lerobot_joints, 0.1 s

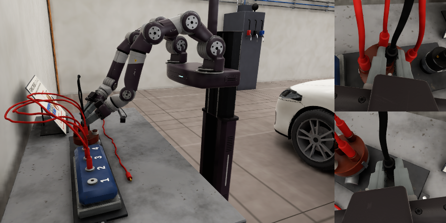R joints -5 49 57 49 -44 -36 20, 622 -47 142, 68 47 -56, 57 -82 1, 16. L joints -5 50 44 70 -17 -40 5, 621 101 150, 78 -26 -57, -31 -95 0, 17. Torso joints 868. Base. Camera 686 1167 510, -37 -88 -29, -92 38 2
{"right_j1.pos": -5.3, "right_j2.pos": 48.9, "right_j3.pos": 57.0, "right_j4.pos": 49.1, "right_j5.pos": -43.6, "right_j6.pos": -35.7, "right_j7.pos": 19.9, "right_grip.pos": 17, "left_j1.pos": -4.6, "left_j2.pos": 49.6, "left_j3.pos": 44.1, "left_j4.pos": 70.2, "left_j5.pos": -17.4, "left_j6.pos": -40.0, "left_j7.pos": 5.4, "left_grip.pos": 18, "t1.pos": 868.0, "forward.pos": 0.0, "left.pos": 0.0, "turn_left.pos": 0.0}

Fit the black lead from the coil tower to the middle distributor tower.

{"right_j1.pos": -5.3, "right_j2.pos": 50.1, "right_j3.pos": 56.7, "right_j4.pos": 48.4, "right_j5.pos": -43.4, "right_j6.pos": -35.8, "right_j7.pos": 19.6, "right_grip.pos": 0, "left_j1.pos": -4.5, "left_j2.pos": 50.9, "left_j3.pos": 44.0, "left_j4.pos": 69.3, "left_j5.pos": -17.4, "left_j6.pos": -40.2, "left_j7.pos": 5.3, "left_grip.pos": 0, "t1.pos": 868.0, "forward.pos": 0.0, "left.pos": 0.1, "turn_left.pos": 0.0}
